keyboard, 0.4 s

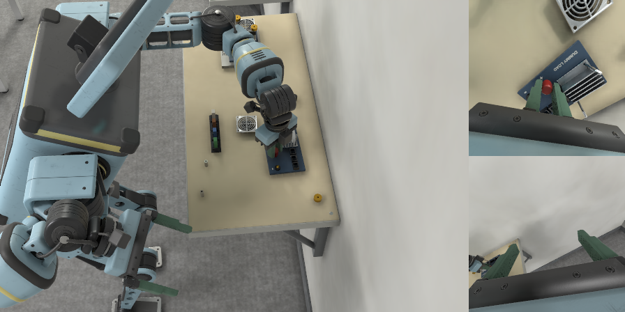R -129 930 422, 86 51 -9, -18 13 -98, 110. L 80 1239 886, 0 100 0, 75 0 67, 19. Base. Camera 1272, -2 82 57, 100 3 0

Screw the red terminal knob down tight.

L> q1 z15
